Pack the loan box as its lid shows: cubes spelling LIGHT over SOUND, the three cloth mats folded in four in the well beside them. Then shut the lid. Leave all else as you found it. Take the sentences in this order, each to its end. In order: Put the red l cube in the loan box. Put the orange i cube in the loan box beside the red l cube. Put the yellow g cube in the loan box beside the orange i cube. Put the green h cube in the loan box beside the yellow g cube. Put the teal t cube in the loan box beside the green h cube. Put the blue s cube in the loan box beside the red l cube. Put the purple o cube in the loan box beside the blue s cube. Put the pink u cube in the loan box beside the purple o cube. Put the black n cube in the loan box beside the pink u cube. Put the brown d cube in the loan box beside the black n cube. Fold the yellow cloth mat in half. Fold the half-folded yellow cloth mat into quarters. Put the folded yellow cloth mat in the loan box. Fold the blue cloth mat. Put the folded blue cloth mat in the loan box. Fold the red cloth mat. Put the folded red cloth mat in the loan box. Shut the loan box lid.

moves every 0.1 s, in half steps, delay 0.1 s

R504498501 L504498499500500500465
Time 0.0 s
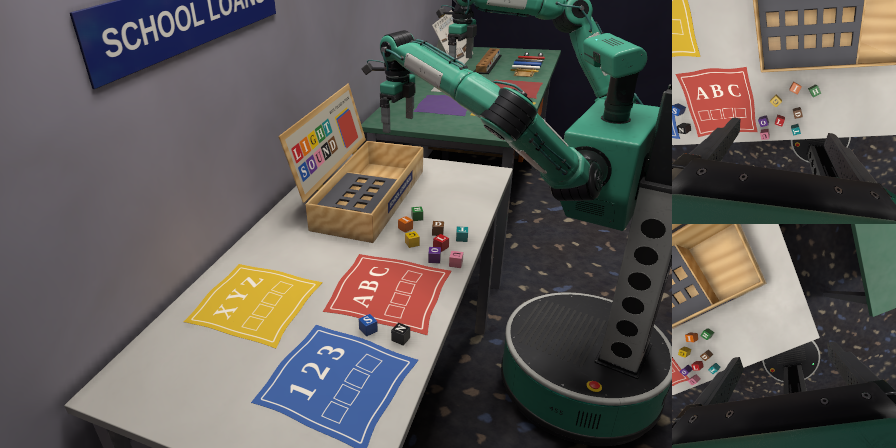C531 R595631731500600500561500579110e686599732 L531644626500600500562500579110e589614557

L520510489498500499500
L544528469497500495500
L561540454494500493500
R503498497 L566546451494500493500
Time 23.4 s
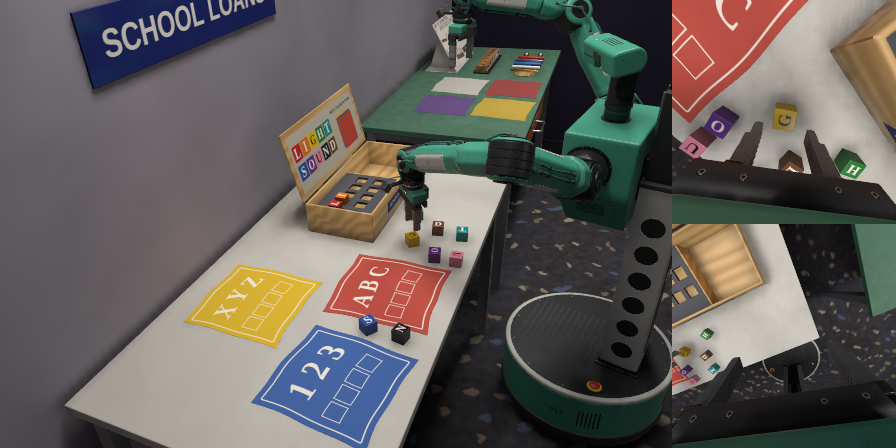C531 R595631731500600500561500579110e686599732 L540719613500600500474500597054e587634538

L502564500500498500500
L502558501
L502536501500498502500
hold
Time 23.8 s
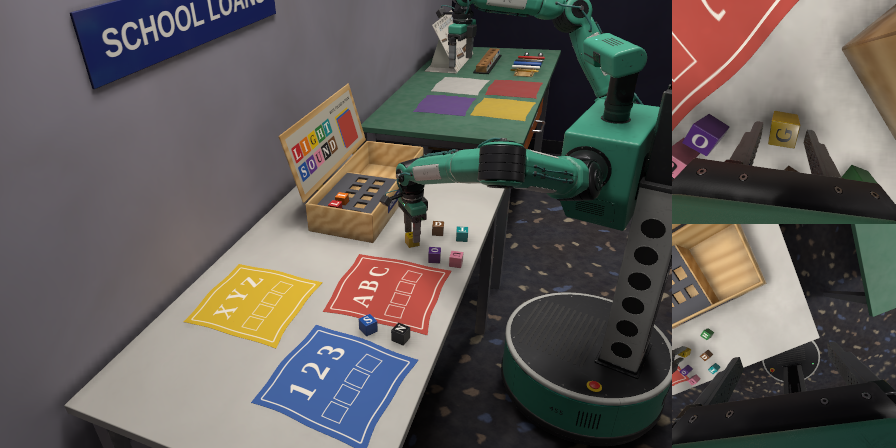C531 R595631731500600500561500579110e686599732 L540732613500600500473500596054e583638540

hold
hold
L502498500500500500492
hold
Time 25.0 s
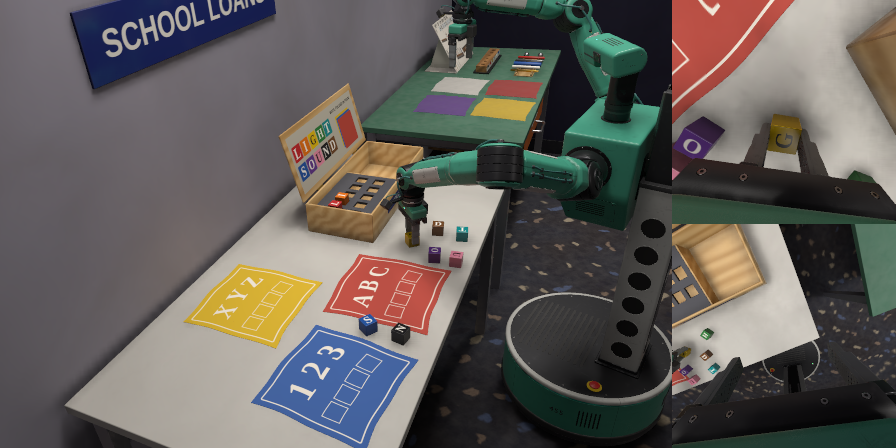C531 R595631731500600500561500579110e686599732 L540733613500600500472500596034e582638540

hold
hold
L502458501
L500422502500502500500
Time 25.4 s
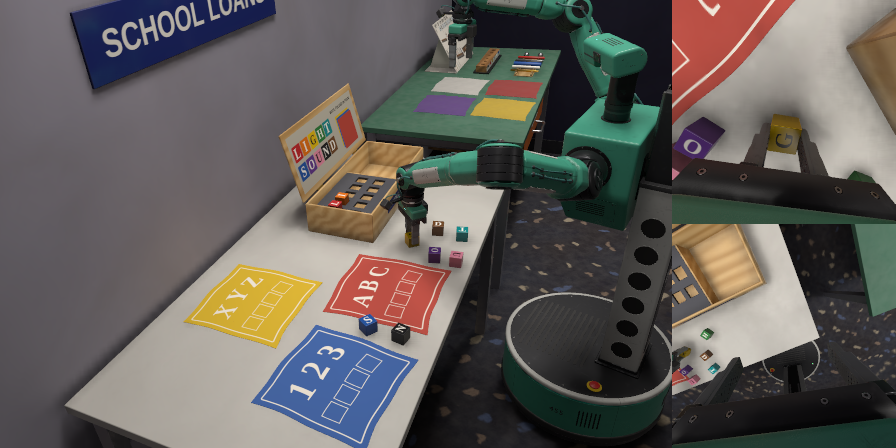C531 R595631731500600500561500579110e686599732 L540733613501600500472500596034e582638540

L498418507500512502500
L497438511498522500500
L491454515498530500500
L488462517500534500500
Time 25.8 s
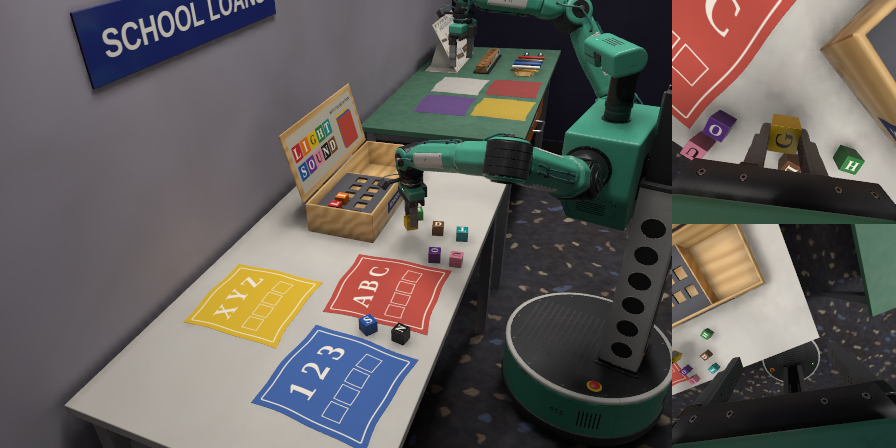C531 R595631731500600500561500579110e686599732 L538717615500600500483500599034e585634539

L488466517500534500500
L488464517500534500500
L490464517500534500500
L488464517500532500500
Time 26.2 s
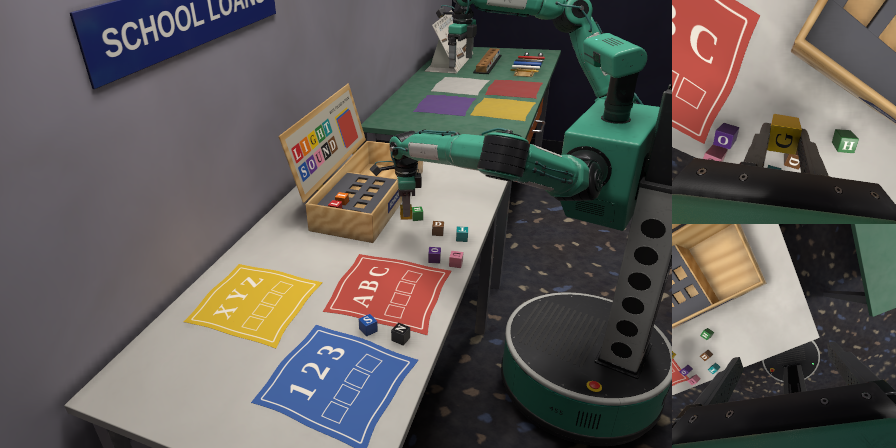C531 R595631731500600500561500579110e686599732 L535710618500600500508500600034e584633541

L488466517500532500500
L488466517500534500500
L486470520500534502500
L485476522500534500500
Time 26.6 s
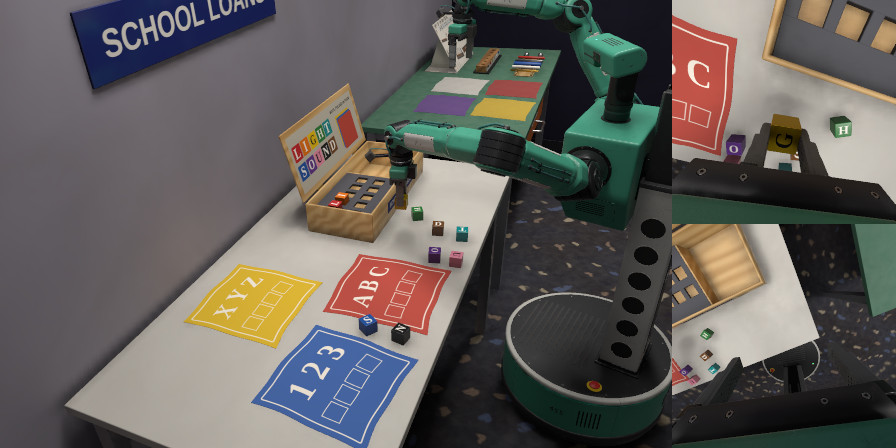C531 R595631731500600500561500579110e686599732 L532703622500600500533500594034e583631545

L482486527500534500500
L479494530502532500500
L477496531502532501500
L475498531500534502500
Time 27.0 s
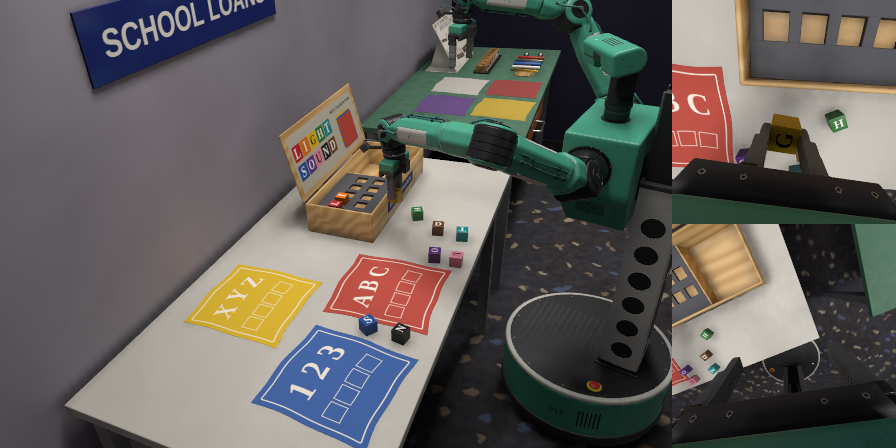C531 R595631731500600500561500579110e686599732 L527701628500600500555500584034e579630550

L477498532500534502500
L477498532500534500500
L477496532500534500500
L477496532500534500500
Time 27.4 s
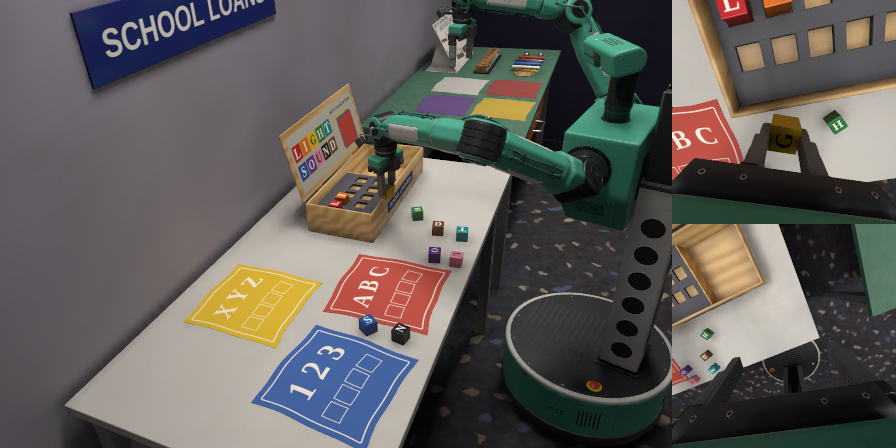C531 R595631731500600500561500579110e686599732 L521701634500600500574500567034e575630558

L477496531500534502500
L477496531500534502500
L477498531500532500500
L475498533500534500500
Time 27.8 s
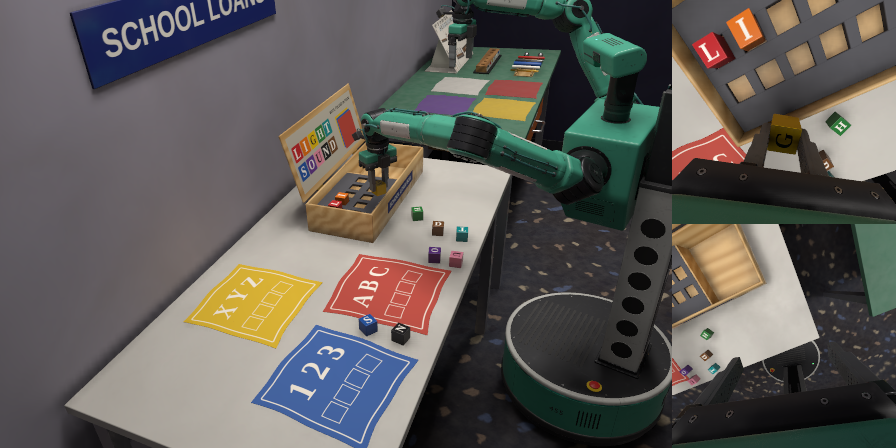C531 R595631731500600500561500579110e686599732 L516701641500600500589500546034e571631565

L475498533500534502500
L477496532500534502500
L479496532500534500500
L477496532500534500500
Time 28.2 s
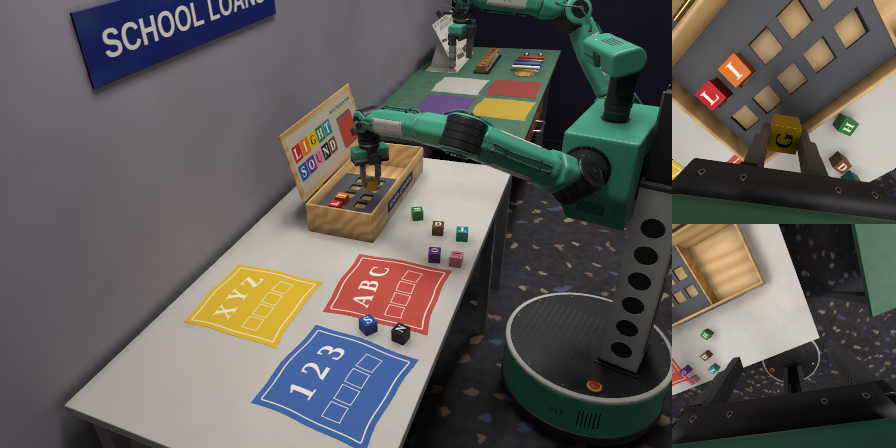C531 R595631731500600500561500579110e686599732 L510701648500600500597500523034e568632574

L477498532500532502500
L477498531502532501500
L477496531500534500500
L477496532500534500500
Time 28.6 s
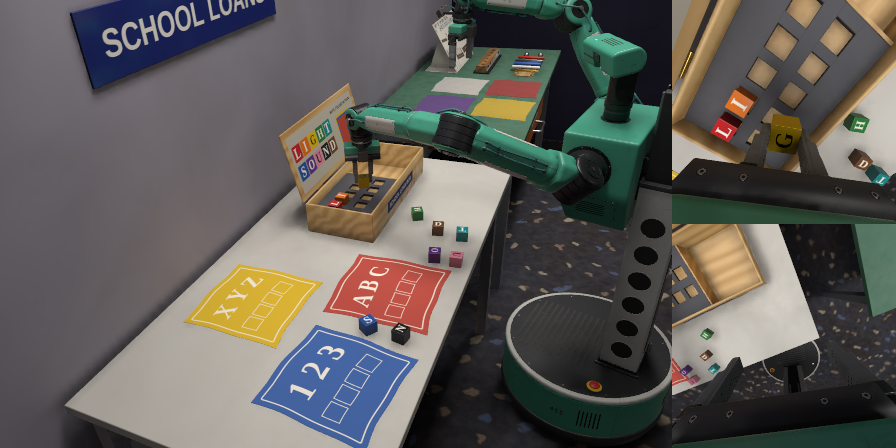C531 R595631731500600500561500579110e686598732 L504701655500600500600500498034e565635582

L477498532500534502500
L477498532500534502500
L477498531500534500500
L479502530500532500500
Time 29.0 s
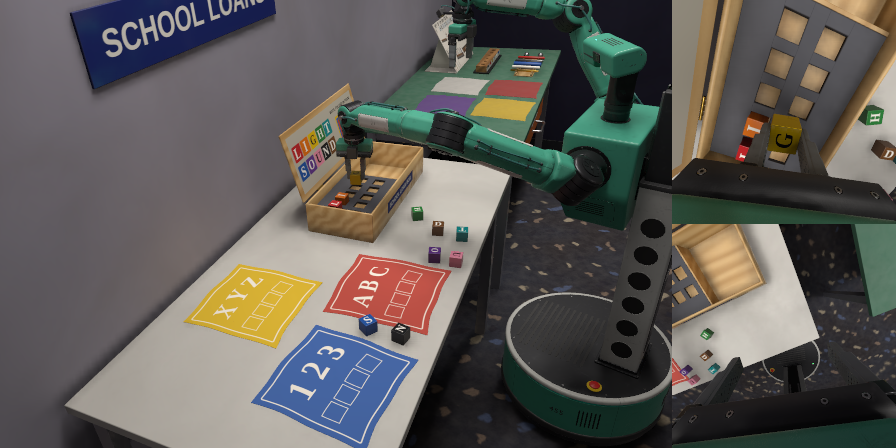C531 R595631731500600500561500579110e686598732 L499702661500600500596500473034e562638591

L480516528500524502500
L483532523500514502500
L486548518
L491554515
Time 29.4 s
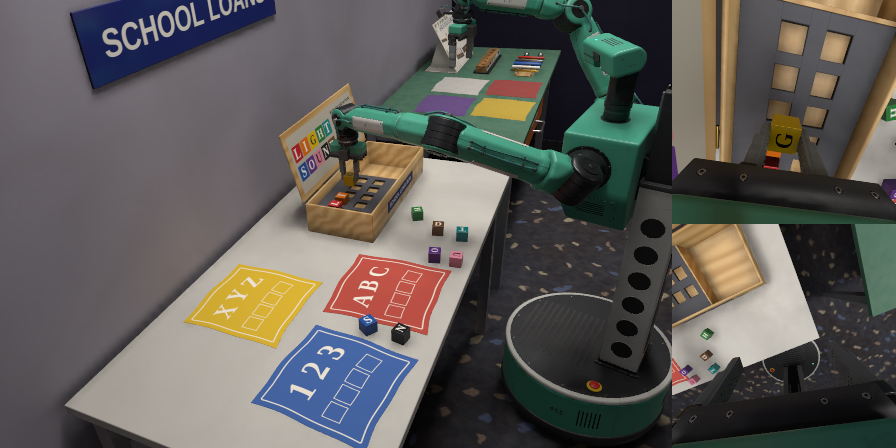C531 R595631731500600500561500579110e686598732 L494707667500600500591500459034e560642599

L496534509
L501508504
hold
L504496499
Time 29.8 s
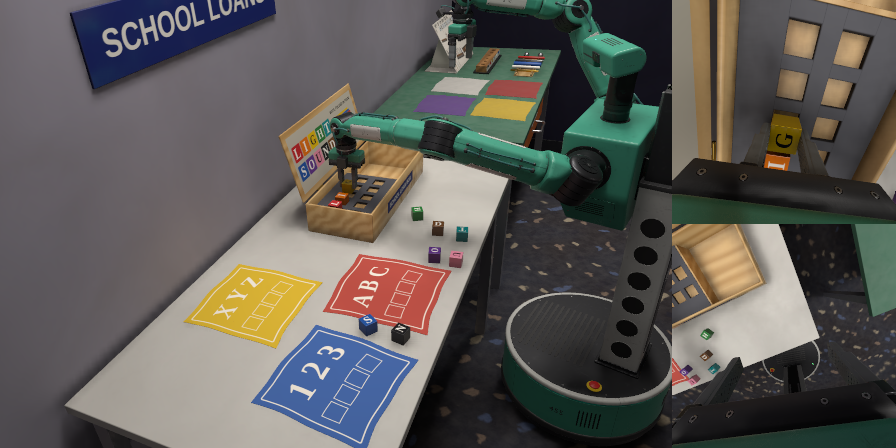C531 R595631731500600500561500579110e686598732 L493713669500600500591500459034e558646602

L504500499
L504510499
L504518499
L502522500
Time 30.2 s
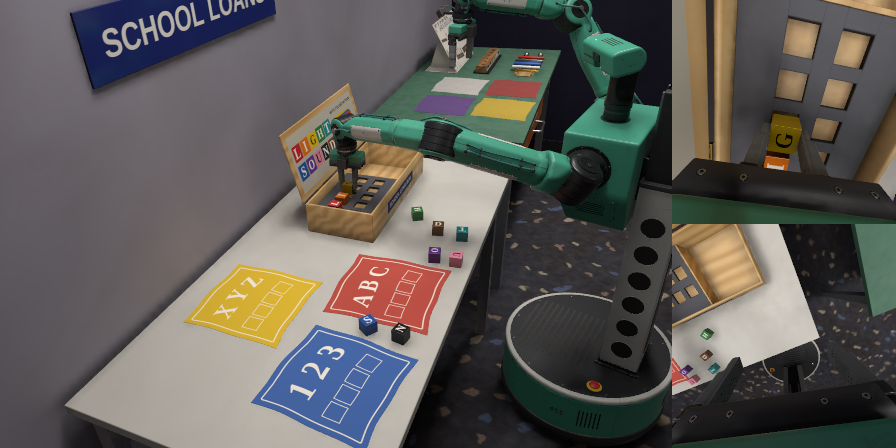C531 R595631731500600500561500579110e686598732 L493715668500600500591500459034e558646602

L502520500
L504512499
hold
hold
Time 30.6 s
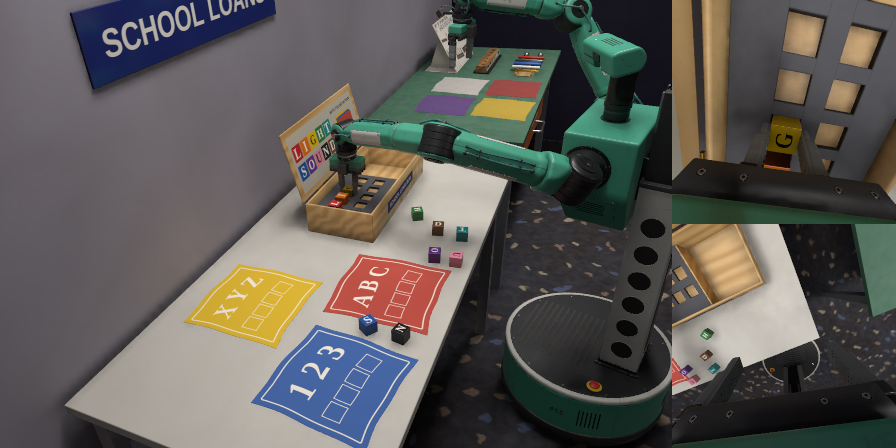C531 R595631731500600500561500579110e686598732 L493719668500600500591500459034e558648601

L502498501500500500510
L502498501500500500508
hold
hold
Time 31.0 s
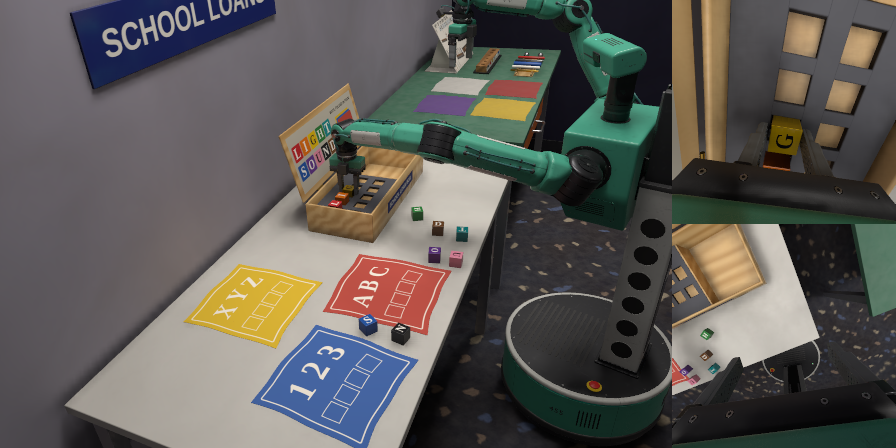C531 R595631731500600500561500579110e686598732 L493719668500600500591500459042e558648601

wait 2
L504456499
L504422499
L504434501
L504476501
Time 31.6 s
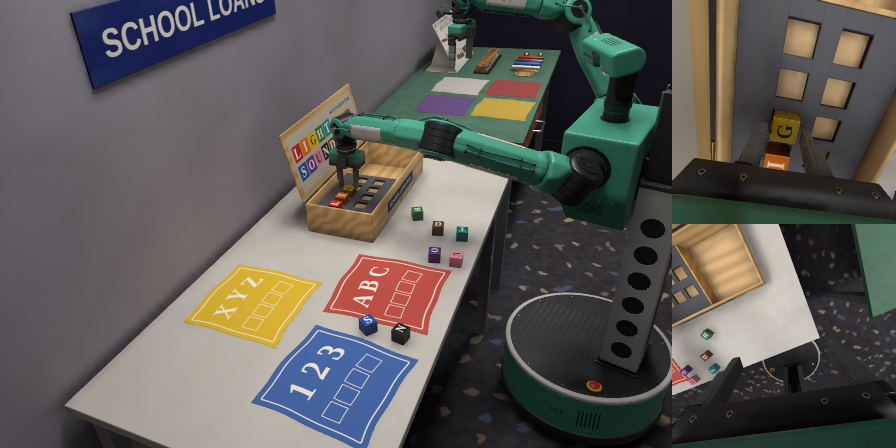C531 R595631731500600500561500579110e686598732 L493711668500600500591500459042e559645601

hold
hold
L530480488500498500512
L555464482500494500500
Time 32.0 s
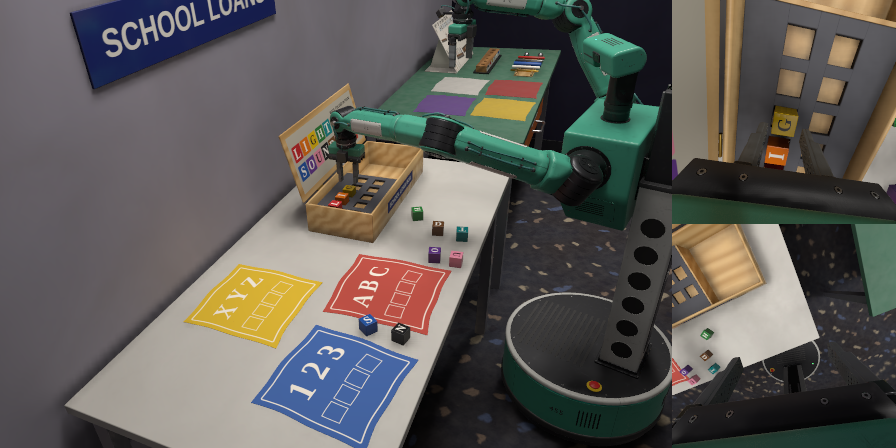C531 R595631731500600500561500579110e686598732 L493708668500600500591500459042e559644602

L557468480500482500500
L542484485500472500500
L531496492500466500500
L527498493500466500500
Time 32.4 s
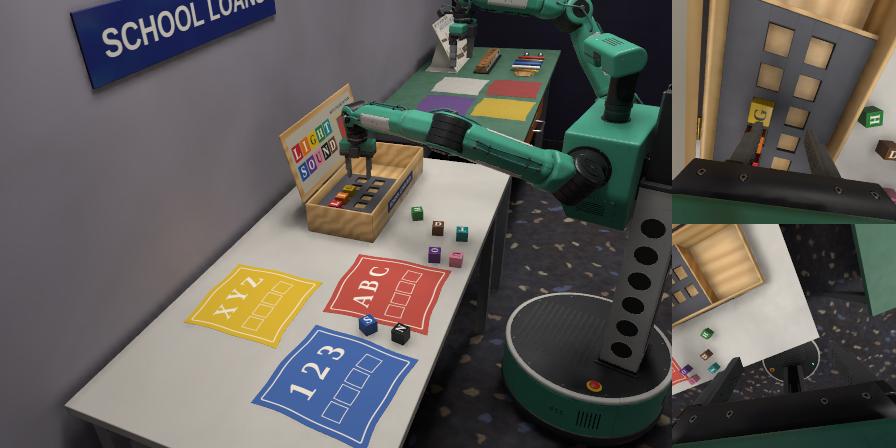C531 R596631730500600500561500579110e686598732 L503703665500600500595501470054e562638592

L529498491500466498500
L529496491500466498500e509484494
L529496491500466500500
L529498493500466500500
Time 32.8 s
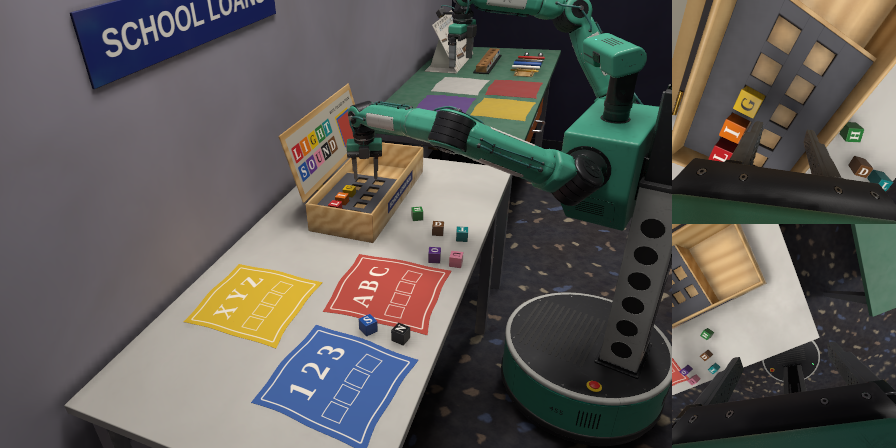C531 R595631731500600500561500579110e686598732 L508703663500600500600500495054e564635589

L529498491500466500500
L527498491500466500500
L527496491500466500500
L529498493500466500500
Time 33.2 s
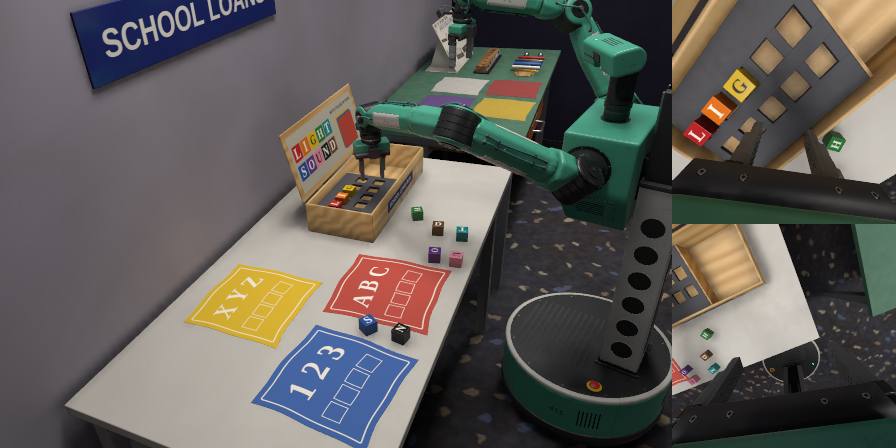C531 R595631731500600500561500579110e686598732 L513703662500600501598500520054e566631585

L529496493500466500500e503498489
L529498491498466500500e498508484
L527498491500466500500e499506486
L527498491500466500500
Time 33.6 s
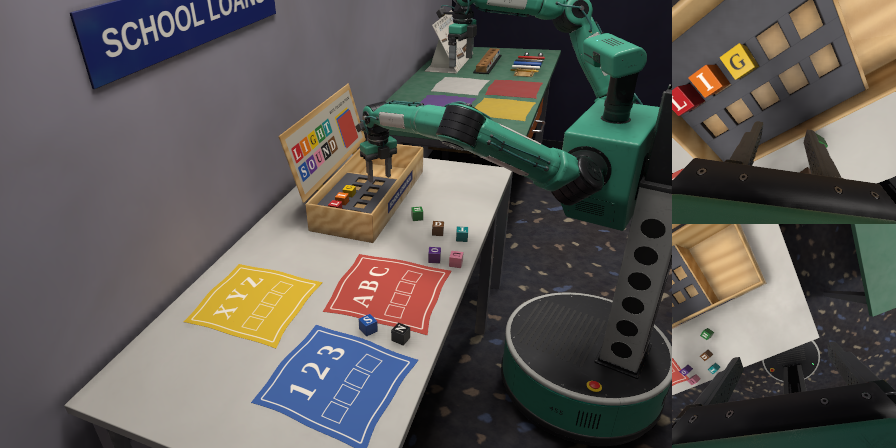C531 R595631731500600500561500579110e686599732 L519703660500600500590500544054e567630581

L529496493500466500500
L529496493500466500500
L527498491500466500500
L527498491500466500500e501502487
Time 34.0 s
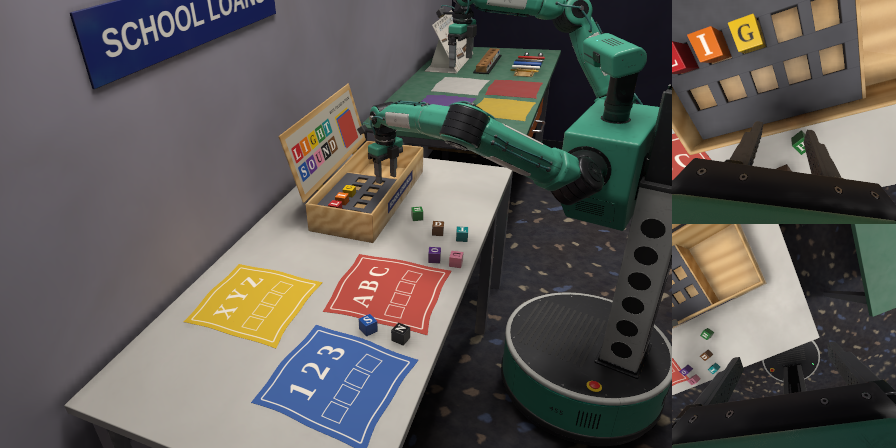C531 R595631731500600500561500579110e686599732 L524703658500600500576500566054e569628578

L529498491500466500500e496512483
L529498491500466500500e499508486
L529498493500466500500
L527496493500466500500
